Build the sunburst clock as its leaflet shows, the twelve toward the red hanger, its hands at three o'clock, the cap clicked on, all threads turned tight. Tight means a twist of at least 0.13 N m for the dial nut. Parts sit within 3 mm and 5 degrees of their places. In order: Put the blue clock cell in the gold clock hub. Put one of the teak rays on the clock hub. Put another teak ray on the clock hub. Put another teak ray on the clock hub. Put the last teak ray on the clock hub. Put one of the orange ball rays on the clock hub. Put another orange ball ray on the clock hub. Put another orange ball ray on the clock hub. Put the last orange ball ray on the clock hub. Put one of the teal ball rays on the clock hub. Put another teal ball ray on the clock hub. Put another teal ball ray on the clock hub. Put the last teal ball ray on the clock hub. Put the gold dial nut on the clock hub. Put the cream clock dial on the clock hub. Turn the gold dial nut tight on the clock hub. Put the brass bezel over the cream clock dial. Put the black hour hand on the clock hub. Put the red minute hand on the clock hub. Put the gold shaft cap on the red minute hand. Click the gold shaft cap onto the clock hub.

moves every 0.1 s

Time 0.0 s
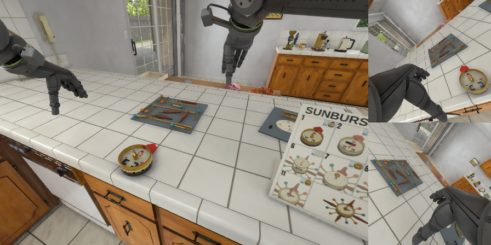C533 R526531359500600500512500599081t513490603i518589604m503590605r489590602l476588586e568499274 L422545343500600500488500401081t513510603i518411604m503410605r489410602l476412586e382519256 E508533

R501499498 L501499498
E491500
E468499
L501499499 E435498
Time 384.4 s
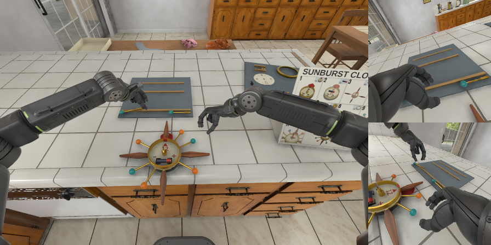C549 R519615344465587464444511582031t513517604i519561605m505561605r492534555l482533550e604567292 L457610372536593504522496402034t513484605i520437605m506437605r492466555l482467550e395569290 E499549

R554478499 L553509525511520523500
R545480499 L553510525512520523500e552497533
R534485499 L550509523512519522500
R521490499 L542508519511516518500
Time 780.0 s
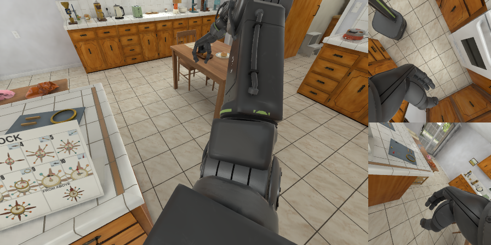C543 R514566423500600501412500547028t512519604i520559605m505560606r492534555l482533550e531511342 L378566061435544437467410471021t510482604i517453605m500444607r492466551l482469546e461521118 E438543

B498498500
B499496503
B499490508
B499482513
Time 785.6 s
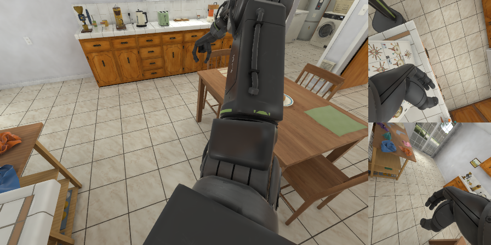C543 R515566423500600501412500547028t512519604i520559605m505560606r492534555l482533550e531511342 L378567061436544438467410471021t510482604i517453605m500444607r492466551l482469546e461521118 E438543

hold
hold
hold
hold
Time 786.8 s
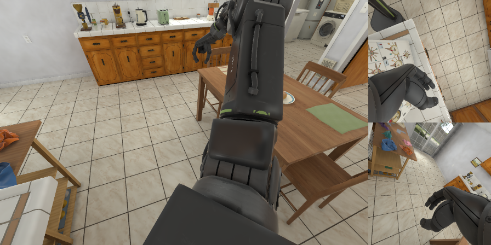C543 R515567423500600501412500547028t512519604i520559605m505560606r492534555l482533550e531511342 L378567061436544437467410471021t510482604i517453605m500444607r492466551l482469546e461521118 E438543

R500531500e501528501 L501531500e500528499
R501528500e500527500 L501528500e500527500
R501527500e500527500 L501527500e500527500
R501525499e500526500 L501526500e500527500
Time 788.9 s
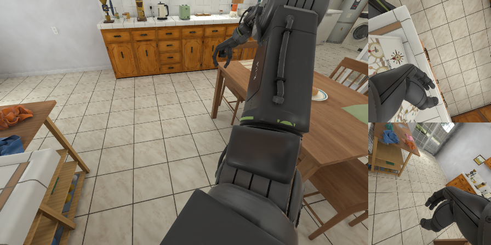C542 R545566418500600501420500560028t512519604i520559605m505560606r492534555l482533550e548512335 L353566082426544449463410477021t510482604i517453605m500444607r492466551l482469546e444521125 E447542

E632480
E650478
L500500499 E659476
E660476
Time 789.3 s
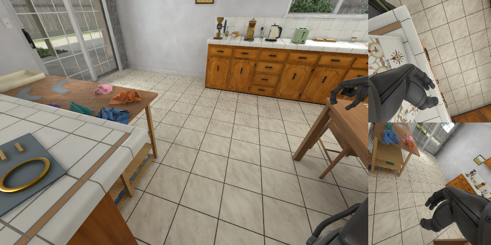C536 R644568356501600500469500595028t512519604i520559605m505560606r492534555l482533550e599513287 L294568192410544500456410502021t510482604i517453605m500444607r492466551l482469546e393523175 E482536

E652477
E635480
E611484
E580488
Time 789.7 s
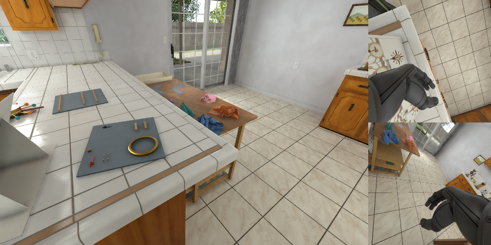C531 R690570249501600500530500596028t512519604i520559605m505560606r492534555l482533550e613515217 L309570316427544552465410527021t510482604i517453605m500444607r492466551l482469546e380525245 E518531

E547493
hold
hold
hold
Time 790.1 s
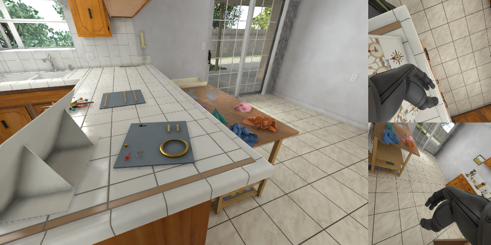C530 R691570217501600500545500590028t512519604i520559605m505560606r492534555l482533550e610516199 L325571345436544563470410533021t510482604i517453605m500444607r492466551l482469546e384525264 E527530

hold
hold
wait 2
B509501502
B523502506
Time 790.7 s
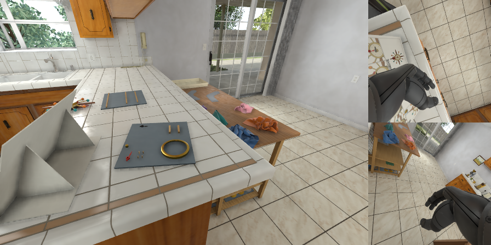C529 R691570217501600501545499589028t512519604i520559605m505560606r492534555l482533550e610516199 L326570346436544563470410532021t510482604i517453605m500444607r492466551l482469546e385525265 E527530

B537503510
B545504513
B547504513
B541504512
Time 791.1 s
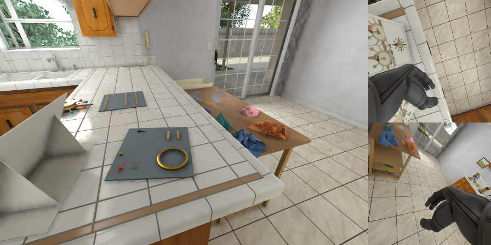C530 R690571217500600499545500589028t512519604i520559605m505560606r492534555l482533550e608516195 L325571345436544563470410533021t510482604i517453605m500444607r492466551l482469546e383525261 E527530

B530503509
B515501504
hold
hold
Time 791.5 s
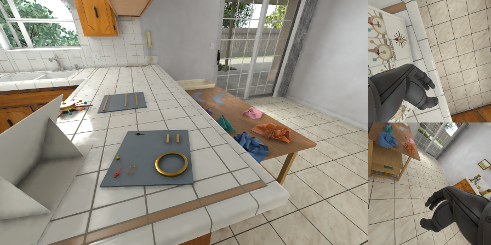C530 R690570216501600500545500589028t512519604i520559605m505560606r492534555l482533550e610515198 L325571345436544563470410532021t510482604i517453605m500444607r492466551l482469546e384525263 E527530

hold
hold
hold
hold
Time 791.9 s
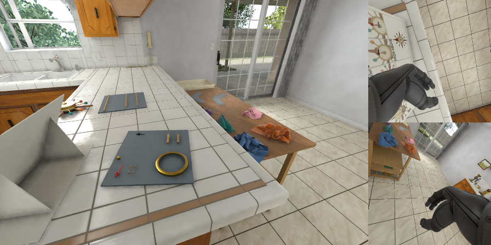C530 R691571217501600500545500589028t512519604i520559605m505560606r492534555l482533550e610516198 L326571345436544563470410533021t510482604i517453605m500444607r492466551l482469546e384525263 E527530

hold
hold
R500500501501500500500
R500501514507499500500
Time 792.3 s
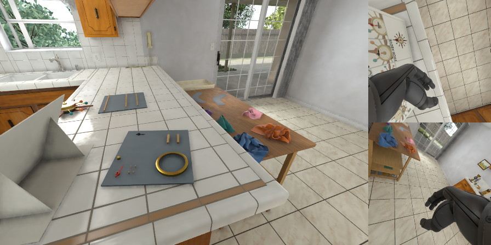C530 R691570217501600501545499589028t512519604i520559605m505560606r492534555l482533550e610516199 L326571345436544563470410533021t510482604i517453605m500444607r492466551l482469546e384525264 E527530

R498502538519498499500
R495499570535498499500e502507489
R489486600552499501500e503510485
R480464621564501505500e504514482
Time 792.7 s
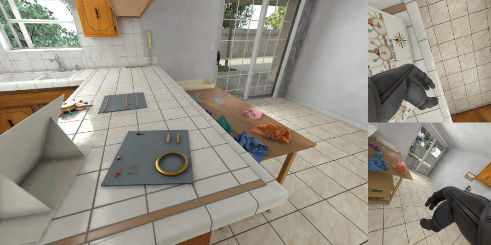C530 R688569242500592539543465583028t512519604i520559605m505560606r492534555l482533550e611518196 L326571345436544563470410533021t510482604i517453605m500444607r492466551l482469546e384525264 E527530

R468437628572503511500e505518478
R456413620573504520500e504520476
R444397601568503528500e505522476
R435392577558498533500e504522477
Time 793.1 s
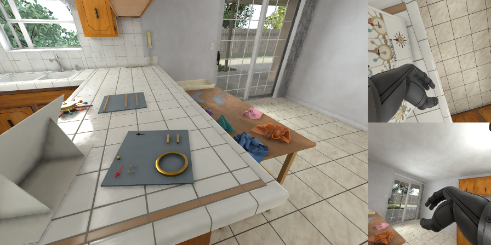C530 R676545279490545589556428542028t512519604i520559605m505560606r492534555l482533550e612523189 L325571345436544563470410533021t510482604i517453605m500444607r492466551l482469546e384525264 E527530

R430398554546493533500
R433413534534489528500
R444435519523488521500e503515490
R462459509514491513500e502511493
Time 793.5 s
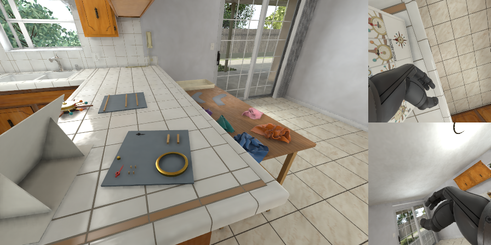C530 R653513294474495596577439518028t512519604i520559605m505560606r492534555l482533550e613528184 L326571345436544563470410533021t510482604i517453605m500444607r492466551l482469546e384525264 E527530

hold
hold
R498497499
hold
hold
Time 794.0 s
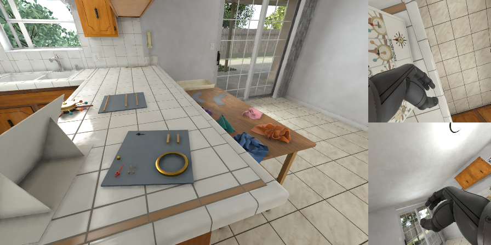C530 R650509295471490595579441518028t512519604i520559605m505560606r492534555l482533550e613530183 L326571345436544563470410533021t510482604i517453605m500444607r492466551l482469546e384525264 E527530

hold
R501500498
R504502496500501501500
R508506492499503502500e502510494
R513511489498505504500e503517491
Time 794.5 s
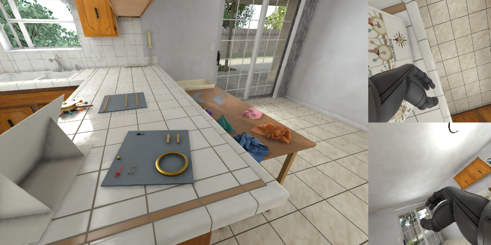C530 R652510294473491596580442517028t512519604i520559605m505560606r492534555l482533550e614531182 L326571345436544563470410533021t510482604i517453605m500444607r492466551l482469546e384525264 E527530

R520523487497506506500e506528490
R528541489495506508500e509541491
R531562495493505511500e512552496
R526580508490502513500e515564505
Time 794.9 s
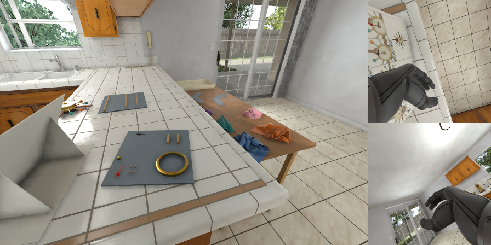C530 R661524291480494598586451515028t512519604i520559605m505560606r492534555l482533550e616542180 L326571345436544563470410533021t510482604i517453605m500444607r492466551l482469546e384525264 E527530

R513593526488498514500e515573516
R491599548486492513500e514577531
R465600571484485511500e512575549
R432591593482477507500e508567565
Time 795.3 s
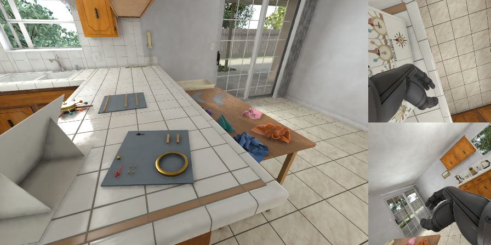C530 R657557307471506595590468530028t512519604i520559605m505560606r492534555l482533550e620567188 L325571345436544563470410533021t510482604i517453605m500444607r492466551l482469546e384525264 E527530

R398579609481469501500e503557583
R369566615481464495500e496545596
R343552612482460488500e488530605
R324538600483457481500e478516610
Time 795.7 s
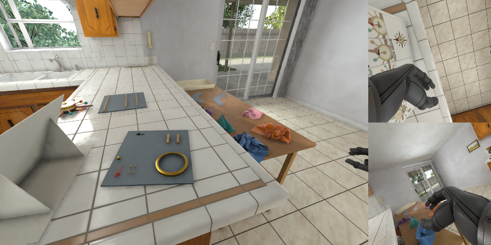C530 R613580343437527573568474568028t512519604i520559605m505560606r492534555l482533550e620584216 L326571345436544563470410533021t510482604i517453605m500444607r492466551l482469546e384525263 E527530

R312526581485455473500e469499611
R309518559488455466500e460484607
R316514536491457460500e453471599
R331513516494460456500e447463588
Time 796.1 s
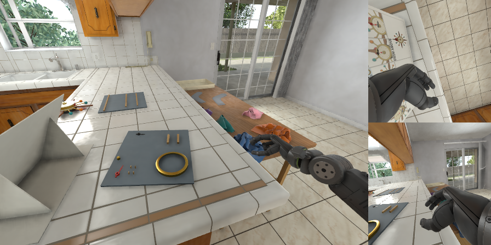C530 R551588360427560532515469594028t512519604i520559605m505560606r492534555l482533550e608582251 L325571345436544563470410533021t510482604i517453605m500444607r492466551l482469546e384525263 E527530

R351515501497463454500e443459575
R375516490500467455500e442456563
R398517484502471457500e443455551
R421517483504476460500e447459539
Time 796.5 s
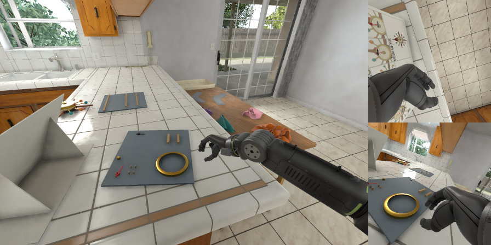C530 R512594357458590510465474590028t512519604i520559605m505560606r492534555l482533550e590568273 L326571345436544563470410533021t510482604i517453605m500444607r492466551l482469546e385525263 E527530

R440515484505480464500e452465529
R457512486505485470500
R471509489504489477500
R483506492502493485500
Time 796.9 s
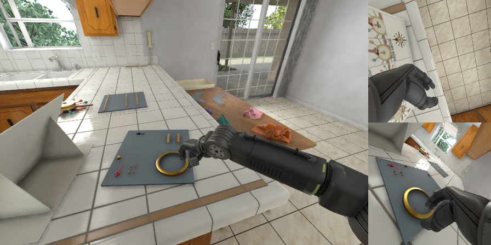C530 R498599353488599511443484581028t512519604i520559605m505560606r492534555l482533550e577558281 L326570345436544563470410533021t510482604i517453605m500444607r492466551l482469546e385525263 E527530

R492503495
hold
hold
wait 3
R500498499
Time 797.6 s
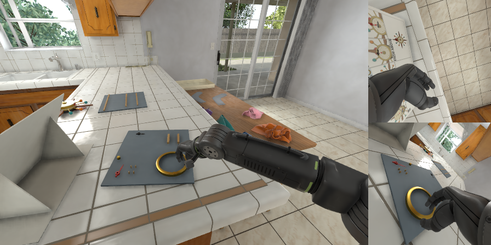C530 R497599353492599511441487580028t512519604i520559605m505560606r492534555l482533550e574557282 L326570345436544563470410533021t510482604i517453605m500444607r492466551l482469546e385525263 E527530

hold
hold
R501499498501500500500
hold
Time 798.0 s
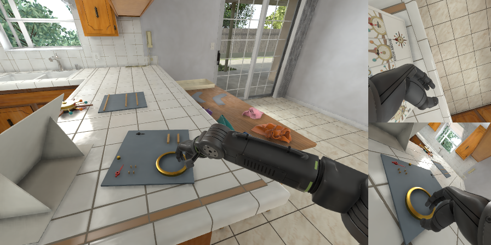C530 R497599353492599511441486580028t512519604i520559605m505560606r492534555l482533550e574557282 L326570345436544563470410533021t510482604i517453605m500444607r492466551l482469546e385525263 E527530

hold
hold
R497508502
R493517506
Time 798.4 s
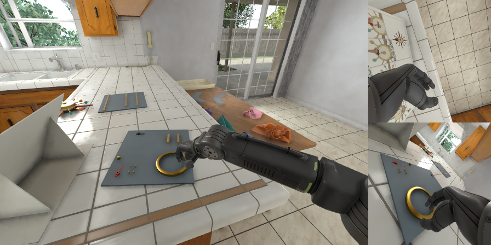C530 R497599353492599511441486580028t512519604i520559605m505560606r492534555l482533550e573557282 L326570345436544563470410533021t510482604i517453605m500444607r492466551l482469546e385525263 E527530

R491525508
R491527507
R494525504e489523502
R497521501
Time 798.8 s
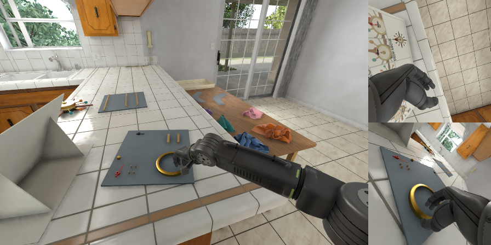C530 R494609355492599511441486579028t512519604i520559605m505560606r492534555l482533550e569563283 L326571345436544563470410533021t510482604i517453605m500444607r492466551l482469546e385525263 E527530

R500514500
hold
hold
hold
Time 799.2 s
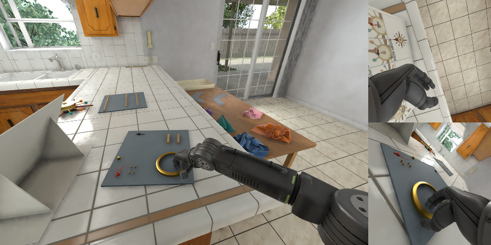C530 R494612356492599511441486580028t512519604i520559605m505560606r492534555l482533550e569567283 L326571345436544563470410533021t510482604i517453605m500444607r492466551l482469546e385525263 E527530

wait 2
R501500498
R501501498
R500502498
R500502498
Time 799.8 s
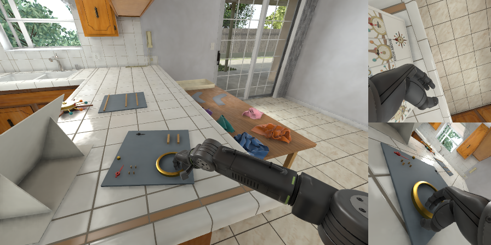C530 R494613356492599511441486580028t512519604i520559605m505560606r492534555l482533550e569567283 L326571345436544563470410533021t510482604i517453605m500444607r492466551l482469546e385525263 E527530

R500502498
R501502499
R501502499
hold
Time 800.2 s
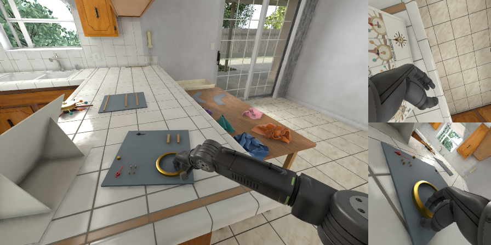C530 R494613356492599511441486580028t512519604i520559605m505560606r492534555l482533550e569568284 L326571345436544563470410533021t510482604i517453605m500444607r492466551l482469546e385525263 E527530

R500499499t500500501
hold
hold
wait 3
Rt500504500i500497500m500497500
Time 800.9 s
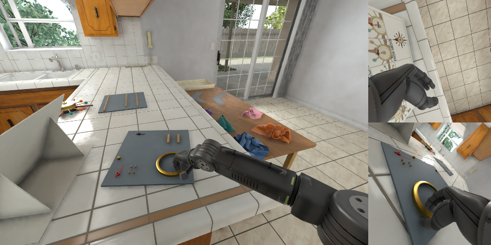C530 R494613356492599511441486580028t512519605i520559605m505560606r492534555l482533550e568567284 L326571345436544563470410533021t510482604i517453605m500444607r492466551l482469546e385525263 E527530

Rt500506500i500495500m500494500
Rt500507500i500495500
Rt500507500i500495500m500494500
Rt500507500i500495500m500494500
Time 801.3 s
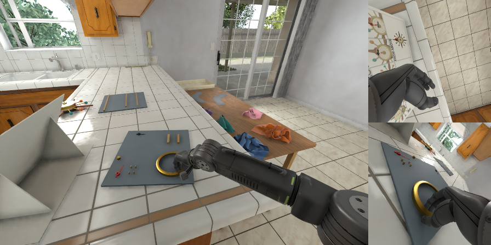C530 R494613356492599511441486580015t512525605i520554605m505553606r492534555l482533550e568568283 L326571345436544563470410533021t510482604i517453605m500444607r492466551l482469546e385525263 E527530

Rt500507500i500495500m500494500
Rt500507499i500494500m500494499
Rt500507499i500494500m500499499
Rt500502499i500494500
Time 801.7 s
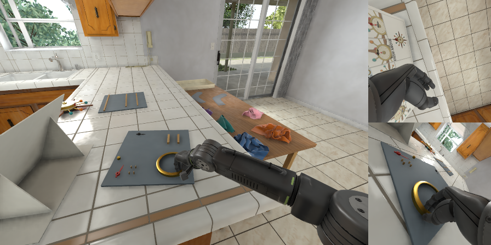C530 R494613356492599511441486580007t512530605i520549606m505550606r492534555l482533550e568568283 L326571345436544563470410533021t510482604i517453605m500444607r492466551l482469546e385525263 E527530

Rt501509497i499496498m500495498
Rt502517493i498493496m499490496r500500498l500500498
Rt502519493
Rt502517493r500500497l501500498
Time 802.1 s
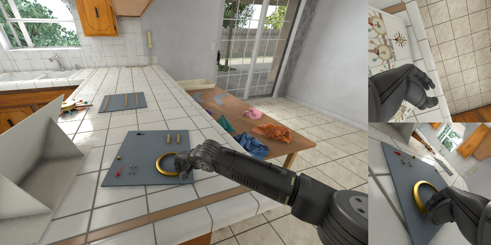C530 R494613356492599511441486580005t512531605i520548605m505549606r492534554l482533549e568568283 L326571345436544563470410533021t510482604i517453605m500444607r492466551l482469546e385525263 E527530

Rt502516494l501501498
Ri499493497m500491496r500500498
Rt502516494i499492497r500500498l500500498
Rt502517494r500500498l500500498
Rr500500498
Rt502518493m500490495r500500498l500500498
